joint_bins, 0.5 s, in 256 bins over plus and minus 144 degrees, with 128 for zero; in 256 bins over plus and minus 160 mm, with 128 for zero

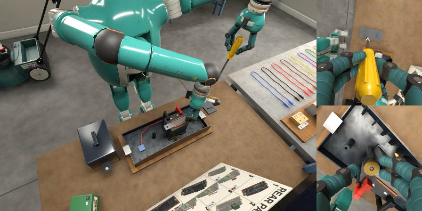R joints 117 13 -102 62 119 -73 108, 478 104 155, 2 -2 -100, 73 -68 3, 29, tips 0 -23 145, 12 22 146, -12 22 146. L joints 109 87 -72 103 -64 106 54, 390 318 365, 0 0 -100, 99 16 0, 13, tips 0 16 145, 12 -12 145, -12 -16 146. Torso joints 485. Base. Camera 706 -221 742, -47 30 -83, 47 88 6

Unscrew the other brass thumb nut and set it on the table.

130 126 123 125 135 129 175 39 128 132 128 128 124 128 128 124 128 128 128 128 128 128 128 128 0 128 128 128 128 128 128 128 128 128 128 128 128 128
